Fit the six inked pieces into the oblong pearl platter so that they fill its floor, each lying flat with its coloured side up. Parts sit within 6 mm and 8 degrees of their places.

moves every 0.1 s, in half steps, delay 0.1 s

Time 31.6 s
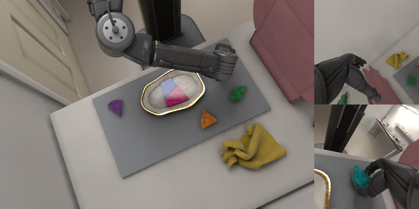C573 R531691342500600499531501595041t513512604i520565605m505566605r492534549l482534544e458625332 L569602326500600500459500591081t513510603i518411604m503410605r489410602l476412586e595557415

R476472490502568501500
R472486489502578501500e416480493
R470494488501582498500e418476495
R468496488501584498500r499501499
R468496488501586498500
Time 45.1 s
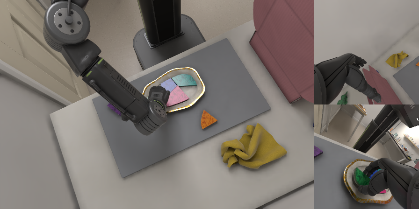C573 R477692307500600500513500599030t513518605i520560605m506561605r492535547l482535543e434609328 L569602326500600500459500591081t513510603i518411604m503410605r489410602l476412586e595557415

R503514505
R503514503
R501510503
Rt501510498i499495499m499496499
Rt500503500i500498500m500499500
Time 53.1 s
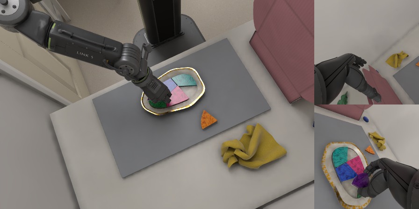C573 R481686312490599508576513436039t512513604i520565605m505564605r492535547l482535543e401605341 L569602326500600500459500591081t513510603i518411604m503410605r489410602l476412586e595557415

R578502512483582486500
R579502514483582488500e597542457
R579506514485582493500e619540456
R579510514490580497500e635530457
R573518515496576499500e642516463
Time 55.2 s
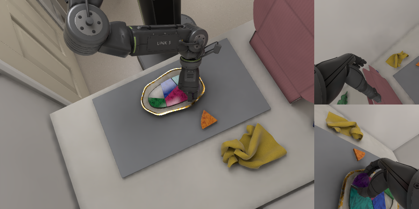C573 R508692316500600500491500400039t512513604i520565605m505564605r492535547l482535543e444612328 L569602326500600500459500591081t513510603i518411604m503410605r489410602l476412586e595557415

R497506501e511494499
R497510501e517490499
R497512501e517490499
R494508505e509488499
R487504507e504490499
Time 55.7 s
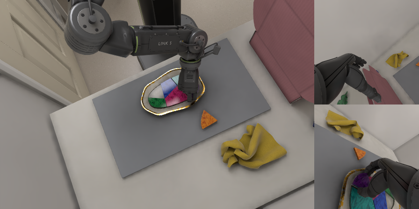C573 R508693316500600500491500400039t512513604i520565605m505564605r492535547l482535543e446610327 L569602326500600500459500591081t513510603i518411604m503410605r489410602l476412586e595557415

Re504490499
Rt501509499i499494499m500496499r500501500
Rt500503500i500498500m500499500r500501500
R497498501t500499500i500501500m500501500r500499500
Rt500499500i500502500r500499500
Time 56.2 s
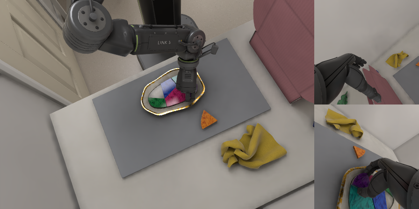C573 R506694317500600500491500400041t512512604i520565605m505565605r492536547l482535543e446608327 L569602326500600500459500591081t513510603i518411604m503410605r489410602l476412586e595557415

Rt500499500i500502500m500502500
Rt500498500i500503500m500503500
Rt500497500i500503500m500504500
Rt500498500r500500501l500500501
Rr500499503l500498502
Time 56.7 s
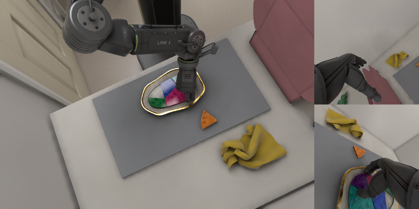C573 R506694317500600500491500400048t512509604i520569605m505569605r492535547l482535543e446608327 L569602326500600500459500591081t513510603i518411604m503410605r489410602l476412586e595557415

Rt501500500l501497503
Rr500499505l500499504
Rr500500504l500500503
Rr500500503l500500502
Rr500500502l500500501
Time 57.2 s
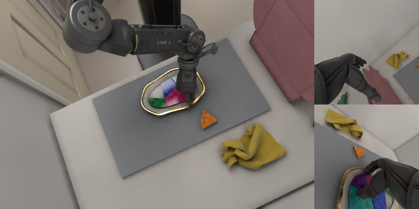C573 R506694317500600500491500400049t513509604i520570605m505570605r492534553l482533548e446608327 L569602326500600500459500591081t513510603i518411604m503410605r489410602l476412586e595557415

Rr500500502l500500501
Rl500500501
hold
Rl501500501
R499492502
R499484502e509478499
R501472498498494499500e505460497
R504466493498486499500t500498500i499503500m500503500e499456497
R509464484500468500500t500494500i499506500m500506500e486460498
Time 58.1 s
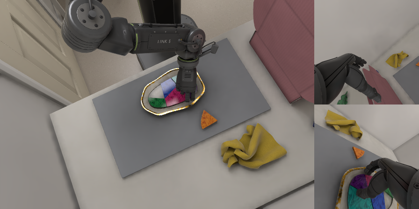C573 R506692317500600500492500400049t513509604i520570605m505570605r492534555l482533550e447606327 L569602326500600500459500591081t513510603i518411604m503410605r489410602l476412586e595557415

R515470473500452500500e475468500
R520480464502438501500e456488501
R523488461504428501500e445508502
R525490455510422503500e453510502
R525492453515420507500e466504502
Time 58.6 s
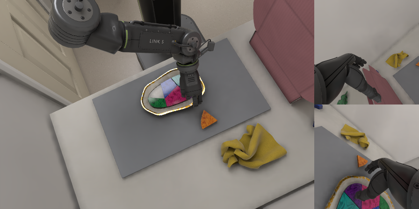C573 R510687311499600501523501403060t513503604i519575605m505575605r492534555l482533550e441601327 L569602326500600500459500591081t513510603i518411604m503410605r489410602l476412586e595557415

R526490451522420511500e496490501 Le499500496
R530486453522420515500e517492499
R532484451520420515500e534498498 Le501498498
R533486454515420511500
R531496455506420502500
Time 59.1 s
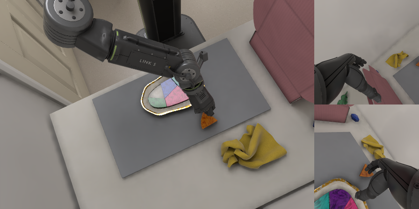C573 R514686302486598512569518430060t513503604i519576605m505576605r492534555l482533550e440600327 L569602326500600500459500591081t513510603i518411604m503410605r489410602l476412586e595557415

R528504458498420493500
R525516462491424481500
R519524466490434472500
R510528474491450468500
R503524482493466470500
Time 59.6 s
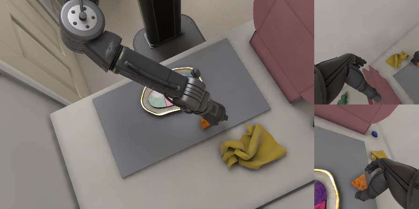C573 R520687294486599505596515475060t513503604i519576605m505576605r492534555l482533550e444609327 L569602326500600500459500591081t513510603i518411604m503410605r489410602l476412586e595557415

R499516491495480477500
hold
hold
R499500502
hold
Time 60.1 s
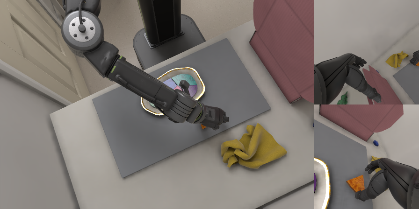C573 R521690291500600500599500490060t513503604i519576605m505576605r492534555l482533550e441618329 L569602326500600500459500591081t513510603i518411604m503410605r489410602l476412586e595557415

hold
R499512502
R499524504
R499532504
R499532504t500504500i500497500m500497500
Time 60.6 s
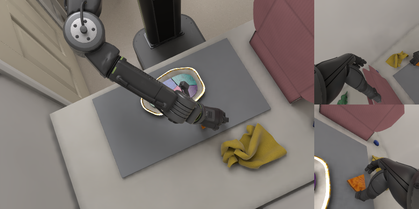C573 R521693291500600500600500490060t513503604i519576605m505576605r492534555l482533550e441619329 L569602326500600500459500591081t513510603i518411604m503410605r489410602l476412586e595557415

R499524502t500506500i500495500m500495500
R499516502t500506500i500495500m500495500
Rt500505500i500495500m500495500
R499502502t500505500i500495500m500495500
Rt500505500i500495500m500495500
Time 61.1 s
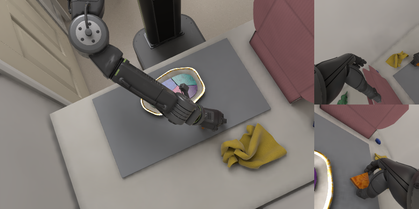C573 R521697291500600500600500490048t513509604i519569605m505569605r492534555l482533550e442623330 L569602326500600500459500591081t513510603i518411604m503410605r489410602l476412586e595557415

Rt500501500i501500500m501500500
Rt500505500i500498500m500499500
Rt501510499i500496500m500496499r500500498l500500498
Rt501513499i499494500m500494499
Rr500500497
Rt501513498i499493499m500493499l501500498
Rr500500498
Rr500500498l500500498
R499488502r500500498l500500498
R499476504
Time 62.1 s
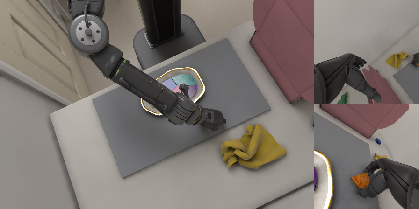C573 R521697291500600500600500490043t513511604i520567605m505567605r492534551l483533546e443623330 L569602326500600500459500591081t513510603i518411604m503410605r489410602l476412586e595557415

R491460508498504499500r500500498l500501498e482464490
R479448514498510499500e464450489
R454448527499518502500
R430456541500526500500t500513499r500501499l500501499
R409472555502534501500
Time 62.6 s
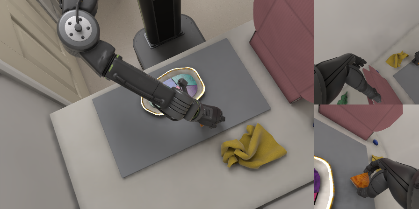C573 R519690292500600499599500486043t513512604i520567605m505567605r492534549l482534544e437616329 L569602326500600500459500591081t513510603i518411604m503410605r489410602l476412586e595557415

R398486564502540501500
R392494571503542499500r499501499
R391498573503542499500
R392502571503544499500
R392508569501544498500
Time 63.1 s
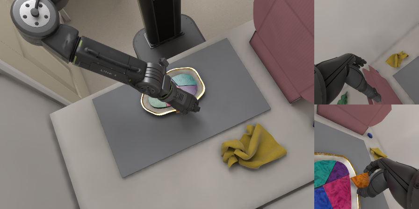C573 R499687303500600499592500461043t513512605i520567605m505567605r491535548l482535543e416606333 L569602326500600500459500591081t513510603i518411604m503410605r489410602l476412586e595557415

R401516563500540500500
R412522554500536500500
R432522542500528500500
R454520527500518500500
R474512517500510500500
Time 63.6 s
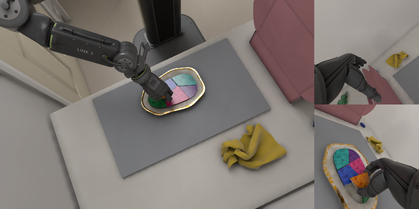C573 R480690315500600500578499438043t513512605i520567605m505567605r491535548l482535543e397611345 L569602326500600500459500591081t513510603i518411604m503410605r489410602l476412586e595557415

R489506509
hold
hold
hold
R499502504
R499508504
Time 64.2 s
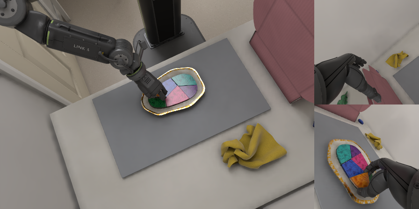C573 R477692317501600500576499435043t513512605i520567605m505567605r491535548l482535543e394612347 L569602326500600500459500591081t513510603i518411604m503410605r489410602l476412586e595557415

R499512504
R501512503
R505508497
R511504493
hold
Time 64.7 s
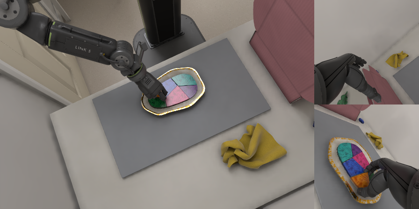C573 R477694316500600500576500435043t513512605i520567605m505567605r491535548l482535543e395613347 L569602326500600500459500591081t513510603i518411604m503410605r489410602l476412586e595557415

R506500495t501510499i499495500m501496500r500501499
R503500499t500503500i499499500m500499500r500501500
Rt500499500i500501500m500501500r500499500
Rt500499500i500501500m500502500r500499500
Rt500499500i500502500m500502500
Rt500498500i500503500m500503500
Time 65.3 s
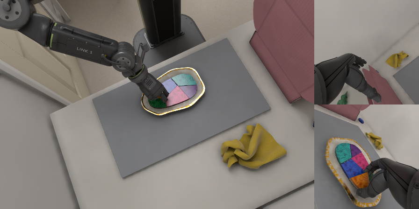C573 R478694316501600500576499435046t513509605i520568605m505567605r491535548l482535543e396613346 L569602326500600500459500591081t513510603i518411604m503410605r489410602l476412586e595557415

Rt500497500i500505500m500504500
Rm500504500
Ri500504500m500504500
hold
hold
hold
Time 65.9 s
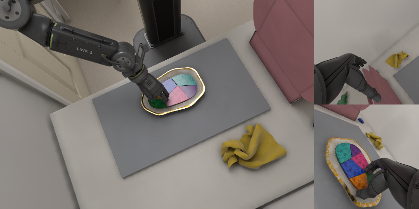C573 R478694316501600500576499435054t513506605i520574605m505573605r491535547l482535543e396613346 L569602326500600500459500591081t513510603i518411604m503410605r489410602l476412586e595557415

R501490503i500499500m500501501
R501480503
R501460503499502502500m500499501r500500501l500500501
R499440502499504502500i500499500m500498500r500498502l500499503
R499418502500510500500r500499505e484468510
R499402502500514500500t500501500l501499504e482460511
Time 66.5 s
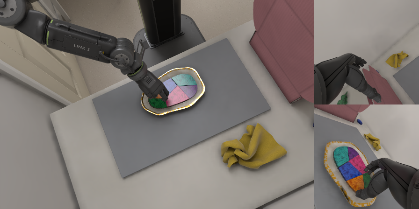C573 R478687315500600500575500434054t513506605i520573605m505572606r491534549l482534545e395611347 L569602325500600500459500591081t513510603i518411604m503410605r489410602l476412586e595557415

R501402503500518500500m501500500r500500503l500500503
R501412504500518500500r500500502
R501432504500514500500r500500502l500500501
R501454503l500500501
R501474503r500500502
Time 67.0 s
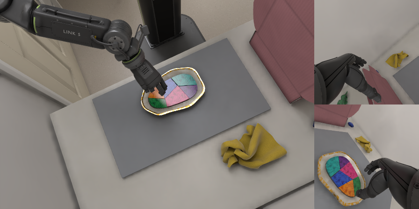C573 R478671316500600499567499426053t513507605i520572605m506572606r491533554l482534548e391605349 L569602326500600500459500591081t513510603i518411604m503410605r489410602l476412586e595557415

R501488503500502500500
hold
R499498502l501499501
hold
hold
